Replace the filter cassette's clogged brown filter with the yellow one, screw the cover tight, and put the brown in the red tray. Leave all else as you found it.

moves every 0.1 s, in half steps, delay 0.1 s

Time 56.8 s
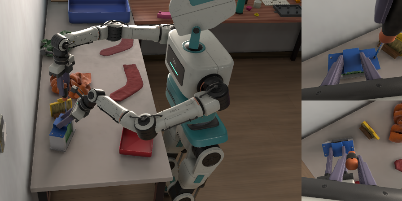C540 R421791605500600500523500597031e473736658 L417823589434574511517500599048e515767529

R499506498500394500500
R499506498500394500500
R500506500500392500500
R500506500500392500500
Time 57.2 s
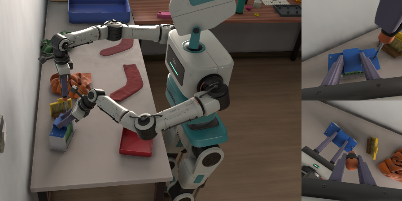C540 R421791605500600500446500584031e473736658 L417824589434574511517500599048e515767529

R499506498500392500500
R497506499500394500500
R499506498500394500500
R500506500500392500500
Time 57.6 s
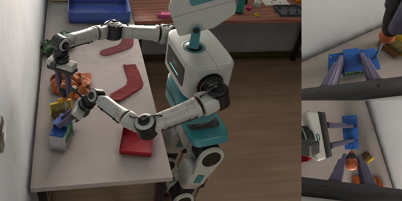C540 R421791605500600500402500519031e473735658 L417823589434574511517500599048e515767529

R500506500500392500500
R500506500500394500500
R500506500502394499500
R500506500502392499500
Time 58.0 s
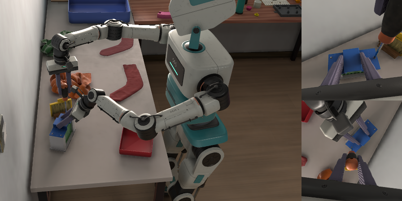C540 R422791604500600500419500442031e473735658 L417823589434574511517500599048e515767529

R500506500500392500500
R498506501499392498500
R498506501499394498500
R500506500500394500500
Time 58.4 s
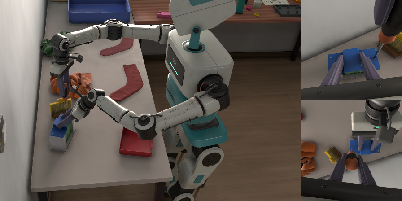C540 R422791605500600500486500401031e473735658 L417824589434574511517500599048e515767529

R500506500500396500500
R500506500500410500500
R500506500500430500500
R500506500500460500500
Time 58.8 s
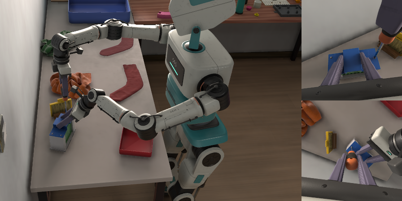C540 R422791605500600500550500414031e473735658 L417824589434574511517500599048e515767529

hold
hold
R500496500500510500500
R500488500500524500500
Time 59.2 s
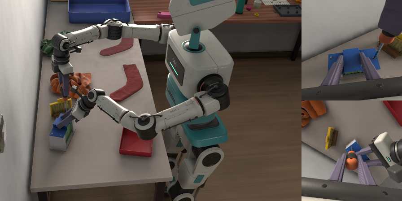C540 R422791605500600500552500415031e473735659 L417824589434574511517500599048e515767529

R500488500500542500500
R500494500500558500500
R499498498500578500500
R499498498500596500500
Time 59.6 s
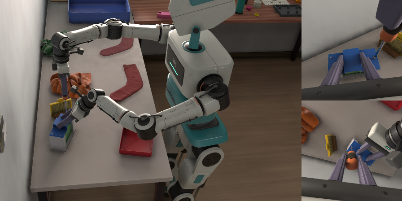C540 R422789605500600500511500401031e473734658 L417824589434575511517500599048e515767529

R500498500500602500500
R500498500498602501500
R500498500498604501500
R500500500500604500500
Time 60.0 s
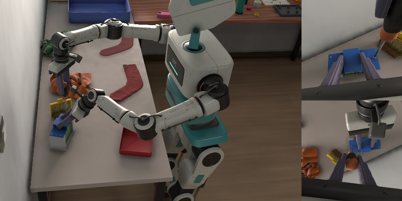C540 R422789605500600500437500422031e473734658 L417824589434575511517500599048e515767529

R499500498500604500500
R499500498500604500500
R500498500498604501500
R500498500498604501500
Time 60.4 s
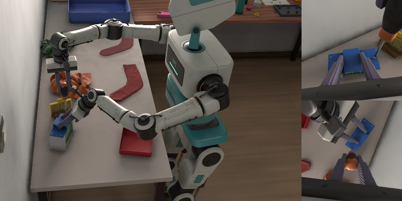C540 R421789604500600500400500491031e473734657 L417824589434575511517500599048e515767529

R498500501500604500500
R500500500500604500500
R500498500500604500500
R499498503500600500500
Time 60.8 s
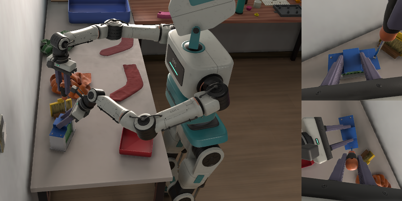C540 R421789605500600500424500565031e473734657 L417824589434575511517500599048e515767529

R501498502500586500500
R500500500500566500500
R500500500500538500500
hold
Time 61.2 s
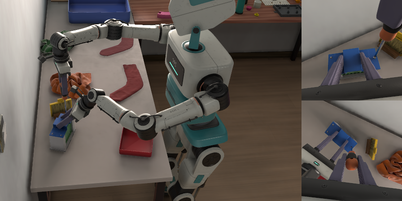C540 R421789605500600500464500593031e473734657 L417824589434575511517500599048e515767529

hold
hold
R500506500
R500512500500496500500
R500512500500474500500
